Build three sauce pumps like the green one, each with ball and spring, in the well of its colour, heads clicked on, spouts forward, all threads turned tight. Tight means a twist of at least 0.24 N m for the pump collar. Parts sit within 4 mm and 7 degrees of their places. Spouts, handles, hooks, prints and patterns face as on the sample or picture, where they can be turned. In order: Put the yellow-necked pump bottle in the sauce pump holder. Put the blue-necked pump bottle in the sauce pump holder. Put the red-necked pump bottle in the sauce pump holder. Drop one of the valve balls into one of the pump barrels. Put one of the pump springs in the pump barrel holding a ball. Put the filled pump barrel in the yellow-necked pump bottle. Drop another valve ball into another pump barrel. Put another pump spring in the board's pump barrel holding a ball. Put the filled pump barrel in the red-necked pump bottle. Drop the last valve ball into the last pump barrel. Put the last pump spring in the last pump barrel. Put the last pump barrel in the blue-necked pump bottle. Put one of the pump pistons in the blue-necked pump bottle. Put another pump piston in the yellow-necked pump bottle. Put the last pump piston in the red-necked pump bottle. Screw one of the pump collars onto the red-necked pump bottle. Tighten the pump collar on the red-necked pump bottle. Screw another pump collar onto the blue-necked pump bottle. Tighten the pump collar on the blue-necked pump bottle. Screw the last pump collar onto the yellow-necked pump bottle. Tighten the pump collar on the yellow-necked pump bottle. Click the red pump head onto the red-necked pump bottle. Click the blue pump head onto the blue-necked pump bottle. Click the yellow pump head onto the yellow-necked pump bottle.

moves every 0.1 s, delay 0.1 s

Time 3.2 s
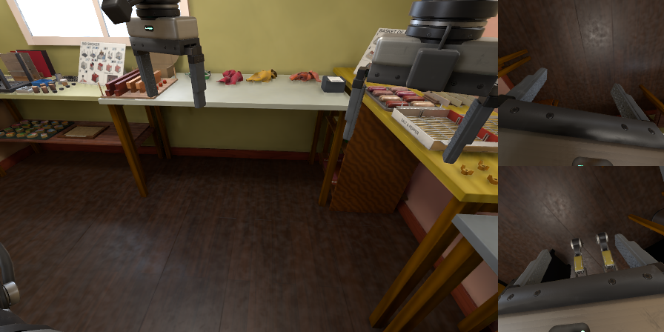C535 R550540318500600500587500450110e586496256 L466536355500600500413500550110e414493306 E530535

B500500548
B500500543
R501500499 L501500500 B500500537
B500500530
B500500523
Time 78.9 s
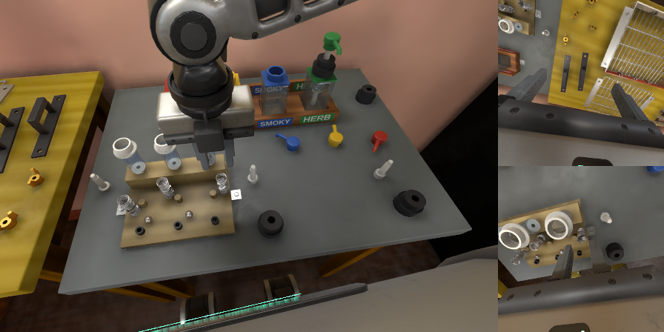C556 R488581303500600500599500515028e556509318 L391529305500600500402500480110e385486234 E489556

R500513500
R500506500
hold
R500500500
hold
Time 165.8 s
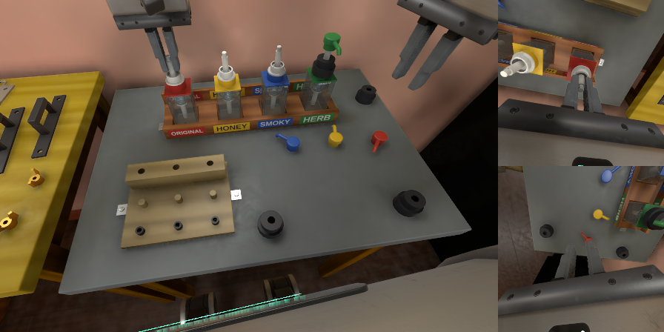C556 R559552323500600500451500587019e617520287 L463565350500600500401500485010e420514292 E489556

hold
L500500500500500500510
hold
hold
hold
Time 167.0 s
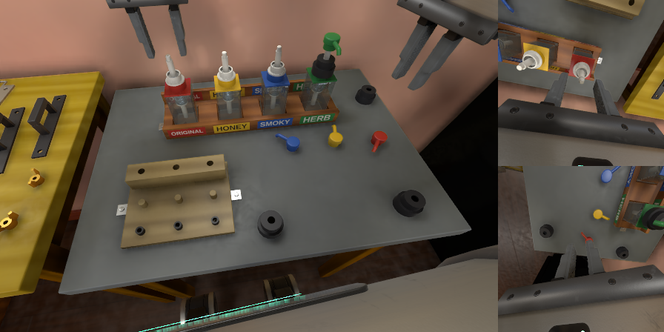C556 R559553323500600500451500587019e617520287 L464556349500600500401500485045e421510292 E489556

L522497469
L526509463
L529515461
L529520460
L529522460
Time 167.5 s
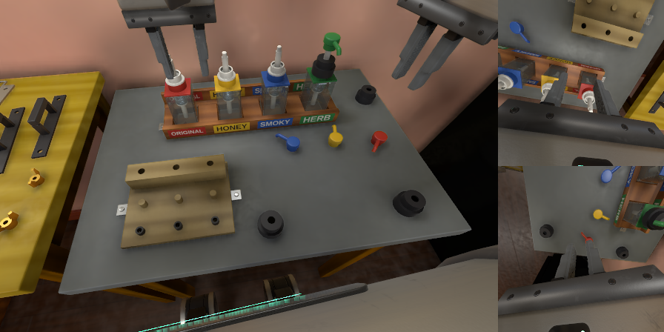C556 R559553323500600500451500587019e617520287 L479559329500600500401500485045e418508290 E489556

L528524461e505504503
L528525462
L528525462
L527527462
L527528463
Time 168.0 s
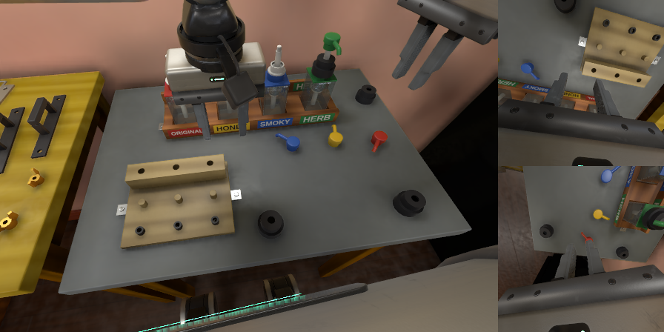C556 R559552323500600500451500587019e617520287 L492571310500600500401500485045e422510292 E489556

L527528464
L526528465e526509508
L525527466e527509507
L521524471e526509505
L517521477500500500500
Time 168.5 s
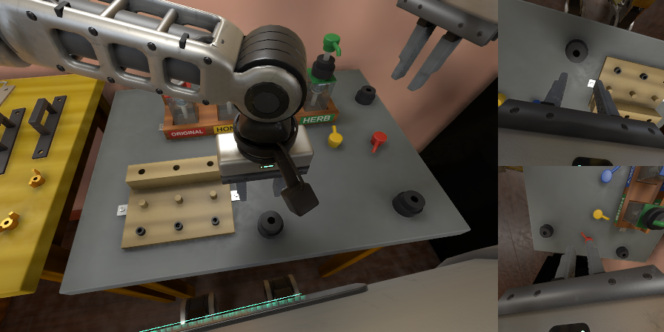C556 R559553323500600500451500587019e617520287 L506586291500600500401500485045e434516296 E489556

L511514485
L506509491
L502505496
hold
hold
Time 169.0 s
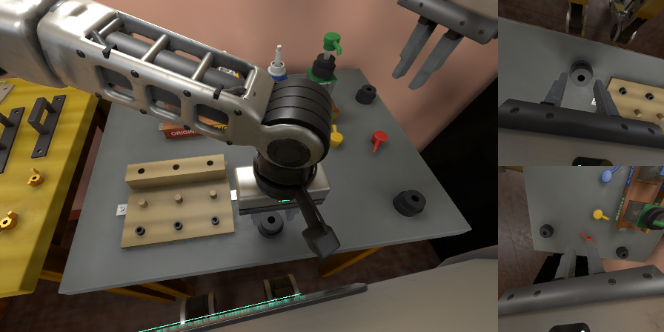C556 R559552323500600500451500587019e617520287 L511592285500600500401500485045e442519298 E489556

hold
L500507501
L500514501
L500514501
L500510500
L500505500
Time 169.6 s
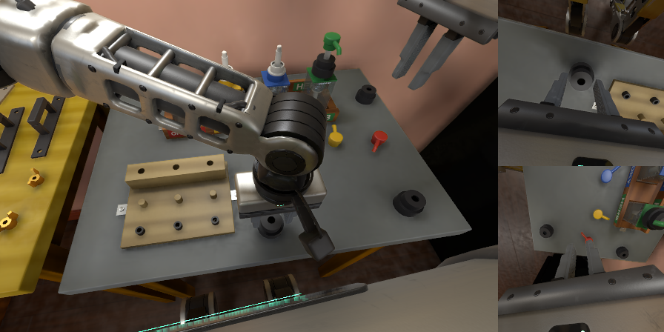C556 R559552323500600500451500587019e617520287 L510596286500600500401500485045e442522298 E489556

hold
hold
L500500500500500500486
hold
hold
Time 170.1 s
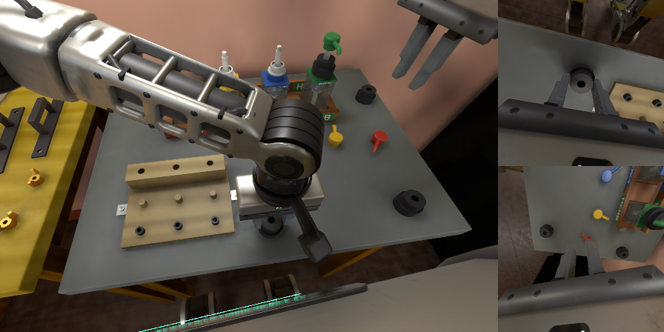C556 R559552323500600500451500587019e617520287 L511597286500600500401500485036e442522298 E489556

hold
hold
L500500500500500500494
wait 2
L498490502500498500500
L496479506500495500500
L490469514500488500500
L483464522500482500500
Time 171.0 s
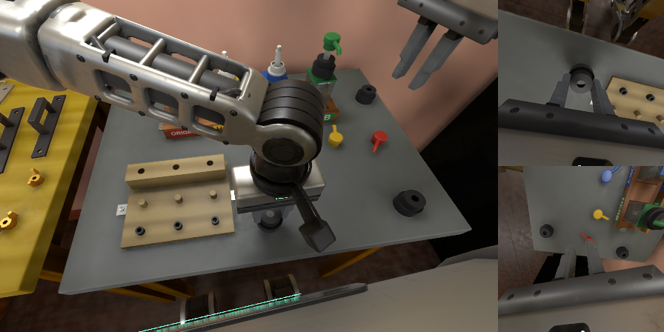C556 R559552323500600500451500587019e617520287 L508589289500600500403500477036e438518297 E489556

L478462529500477500500
L477464531500475500500
L477466532500473500500e478481491
L476467533500472500500e480481490
L475468535500472500500e482483490
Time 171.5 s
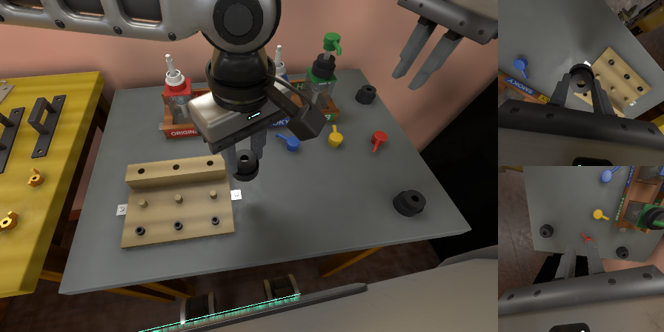C556 R559552323500600500451500587019e617520287 L497572303500600500421500439036e427510294 E489556

L474469535500472500500
L474470536500471500500
L473472536500470500500
L473473537500470501500
L472475538500469501500
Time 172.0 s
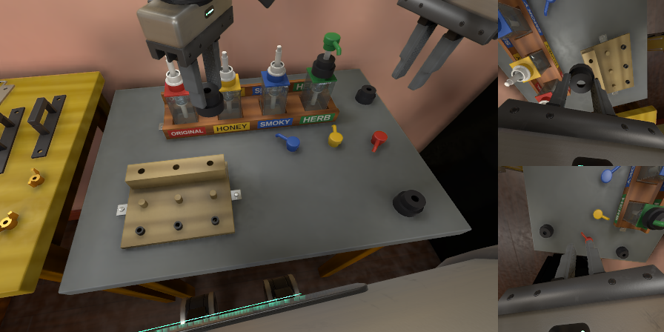C556 R559552323500600500451500587019e617520287 L482554324501600500469500405036e419502288 E489556

L471479539500468500500
L471483539500468500500e504493499
L472490539501469500500e507495501
L474498536501471501500
L480511527500478501500
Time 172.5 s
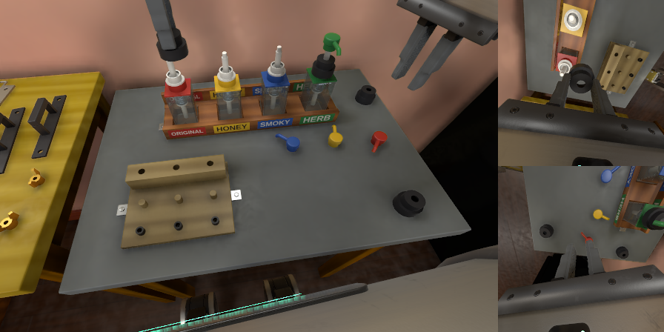C556 R559553323500600500451500587019e617520287 L468547343501600500522500402036e421500288 E489556

L488520517500486500500
L494519509501493500500
L498513503
L500506501
L500502500500500500500
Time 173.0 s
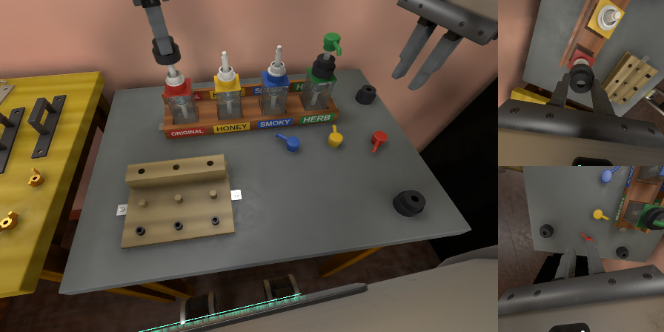C556 R559553323500600500451500587019e617520287 L463554349500600500540500408036e422504290 E489556

hold
hold
L500506500500493500500
L500512500500487500500
L500516500500484500500
L500515500500483500500
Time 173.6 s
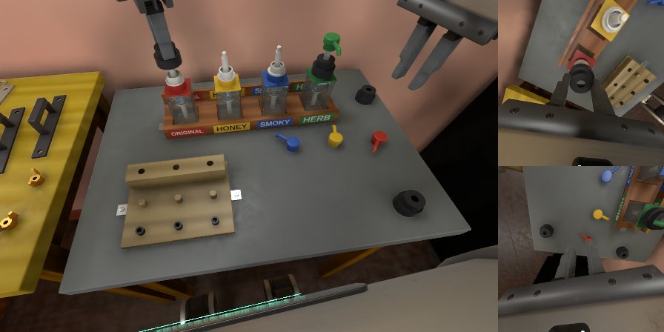C556 R559553323500600500451500587019e617520287 L463557350500600500548500412036e421505291 E489556

L500511500500487500500
L500507500500492500500
hold
L501501500
L501500500500500500500
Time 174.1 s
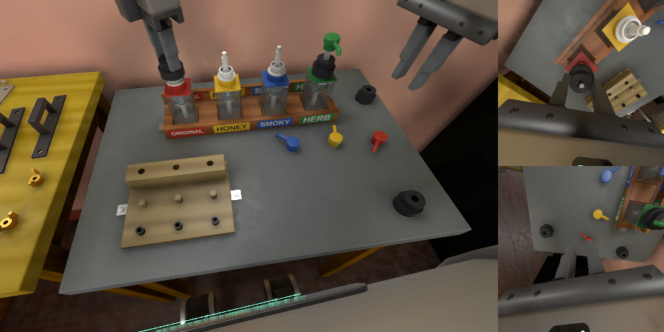C556 R559553323500600500451500587019e617520287 L463562350500600500565500424036e421507291 E489556

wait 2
L500500500
L500501499
L500503499
L500505500
L500506501
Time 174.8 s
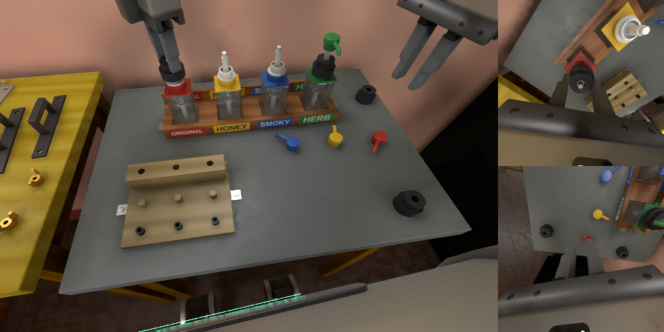C556 R559553323500600500451500587019e617520287 L463563349500600500565500424036e421508291 E489556

L500506501
L500506501e502499501
L500506500
L500505500
L500505500
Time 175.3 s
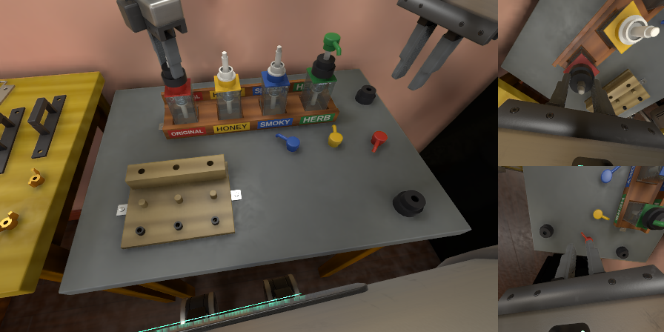C556 R559553323500600500451500587019e617520287 L463566350500600500565500424036e421508291 E489556

hold
L500501500
hold
hold
L500501500500516500500
L500501500500533500500
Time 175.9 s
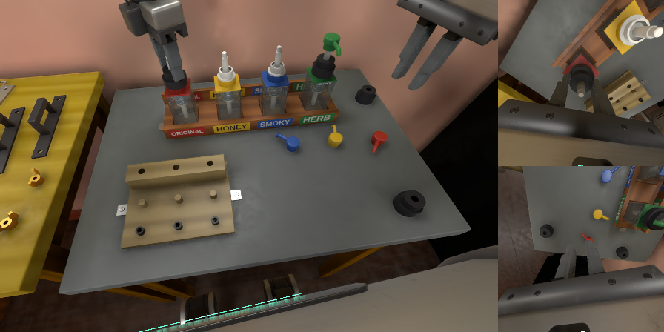C556 R559553323500600500451500587019e617520287 L463567350500600500563500422036e421509291 E489556

L499501500500545500500
L499501500500552500500e499504501
L500501500500556500500
L500501500500556500500
L500501500500556500500e499502500
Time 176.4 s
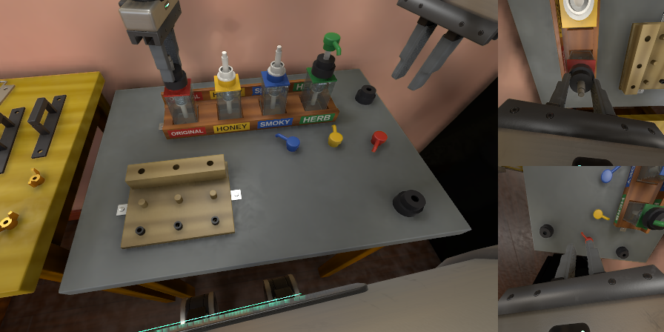C556 R559553323500600500451500587019e617520287 L463567350500600500478500402036e420511292 E489556

L500501500500556500500
L500501500500556500500
L500501500500556500500
L500501500500556500500e499503500
L500501500500556500500
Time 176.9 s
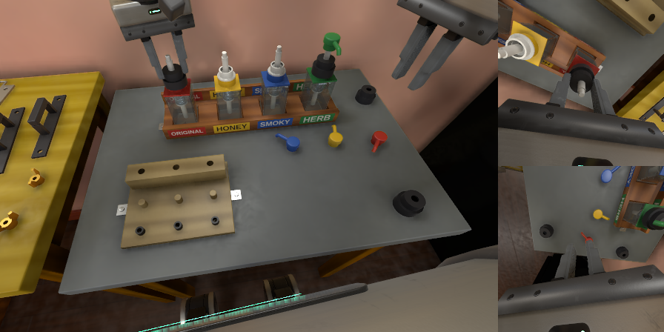C556 R559553323500600500451500587019e617520287 L463568350500600500402500478036e420514292 E489556

L500501500500556500500
L500501500500556500500e500501500
L500501500500556500500
L500501500500556500500
L499501500500556500500
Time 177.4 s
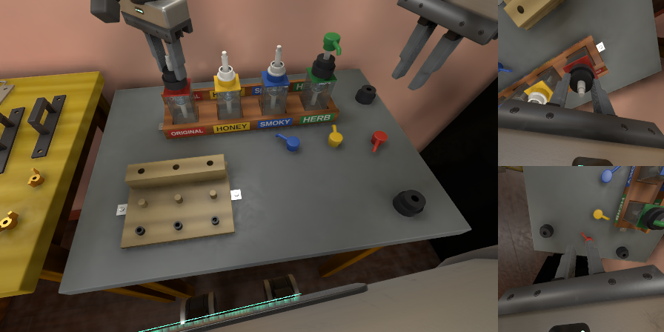C556 R559552323500600500451500587019e617520287 L463568350500600500431500573036e420515292 E489556

L499500500500556500500e499503500
L499501500500556500500
L500501500500556500500
L500501500501556501500e500500500
L500501500501556500500
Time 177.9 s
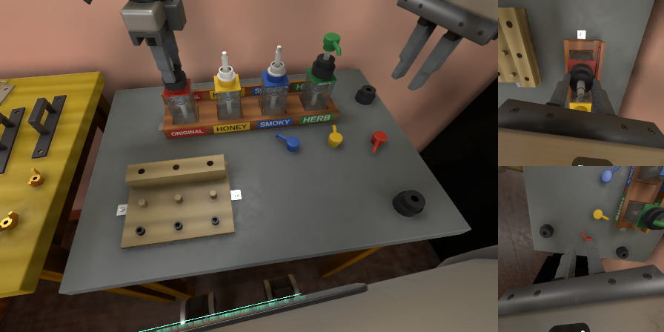C556 R559553323500600500451500587019e617520287 L463568350501600500517500599036e419517293 E489556

L499500500500556500500
L499500501500556500500
L500500500500556500500e500501500
L500500500501556500500
L500500500501556500500
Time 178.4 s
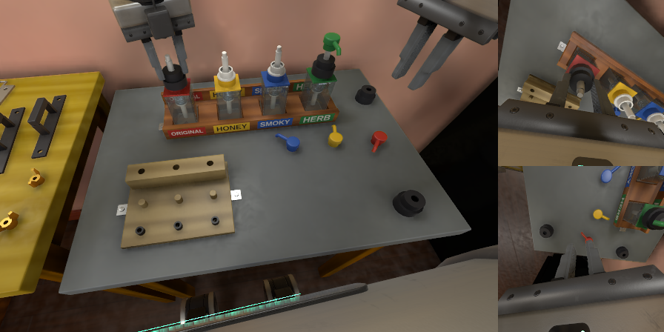C556 R559553323500600500451500587019e617520287 L463568350500600500593500536036e419518293 E489556

L500500501500555500500e501500500
L500500501500549500500
L500500500501540500500
L500500500501524500500
hold
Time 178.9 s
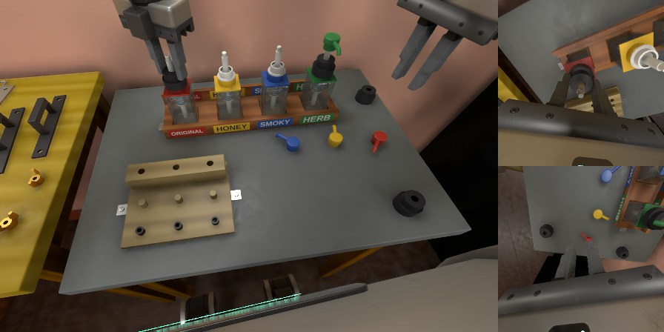C556 R559553323500600500451500587019e617520287 L463568349500600500588500453036e419519293 E489556

hold
L500500500500500500500
hold
L500500500500498500510
L500500500500485500508
L500500500500469500500e500498500
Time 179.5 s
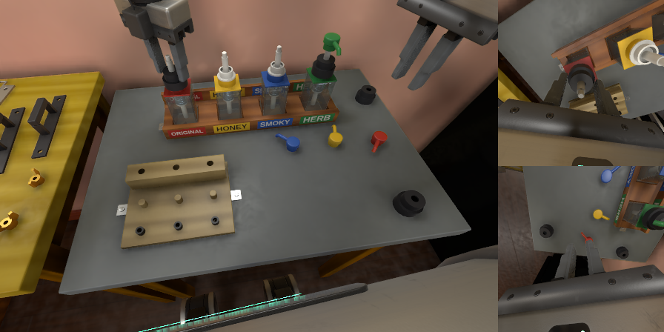C556 R559553323500600500451500587019e617520287 L463568350500600500591500458046e419519293 E489556

L500500500500455500500
L500500500500448500500e501495500
L500500500500445500500
L500500500500444500500
L500500500500444500500
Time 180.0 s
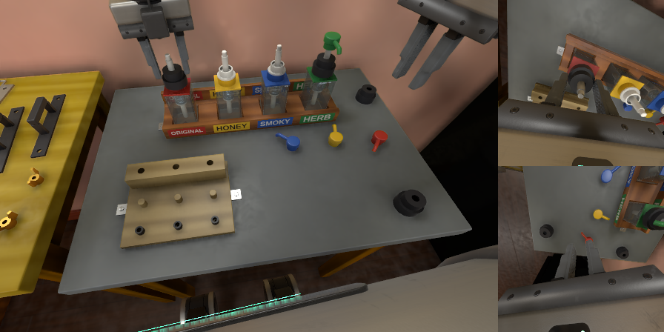C556 R559552323500600500451500587019e617520287 L463567350500600500588500548044e419517292 E489556

L500500500500445500500e500497500
L500500500500445500500
L500500500500444500500
L500501500500444500500e501497500
L500500500500444500500
